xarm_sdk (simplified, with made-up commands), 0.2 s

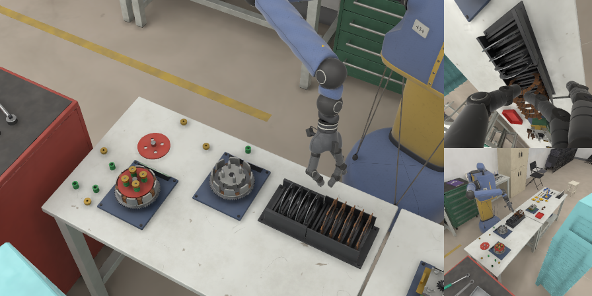R 826 64 184, 33 28 -90, -93 27 -25, 46, tips 0 -5 173, 15 103 172, -15 23 178. Base. Camera 1785 641 1749, -42 -45 -79, -71 71 -3
arm.set_servo_cartesian([825.7, 63.8, 184.0, -164.2, 20.4, -100.5])
arm.set_gripper_position(256)
arm.move_thumb(0.0, -5.3, 173.2)
arm.move_index(15.2, 102.9, 172.3)
arm.move_middle(-15.2, 23.0, 177.7)
base.move(0.0, 0.0, 0.0)

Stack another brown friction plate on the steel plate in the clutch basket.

arm.set_servo_cartesian([824.9, 100.6, 177.4, -167.2, 21.5, -105.0])
arm.set_gripper_position(253)
arm.move_thumb(0.0, -4.6, 172.6)
arm.move_index(15.2, 103.1, 172.2)
arm.move_middle(-15.2, 23.7, 177.5)
base.move(0.0, -0.1, 0.0)
